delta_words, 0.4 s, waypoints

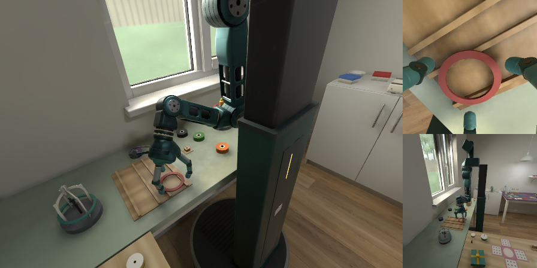R -141 447 441, 0 100 0, 36 0 93, 98, tips 0 -57 153, 50 29 152, -50 29 152. Base. Camera 481, -4 53 84, 100 8 0

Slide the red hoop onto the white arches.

R down 13 tipaway 0 open 1t500499501i500500500m500500500 B500500500
